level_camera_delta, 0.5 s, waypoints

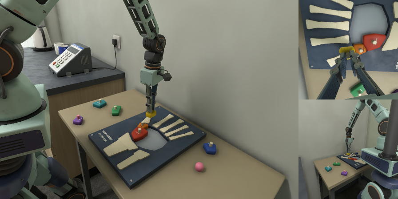R 27 402 692, 1 100 0, -53 0 -85, 12. Base. Camera 516, 2 47 88, 100 -5 0

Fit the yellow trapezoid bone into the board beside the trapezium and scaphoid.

R504525454499530500496 B501500500
